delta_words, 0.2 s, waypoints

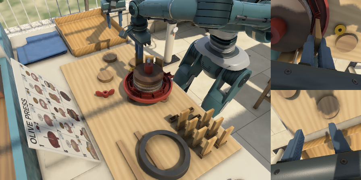R -109 472 929, 0 100 0, -94 0 -35, 47. L 10 509 719, 0 100 0, -50 0 87, 9. Base. Camera 694, -1 71 70, 100 1 0

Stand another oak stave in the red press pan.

R right 0 L down 12 close 9 B500500500
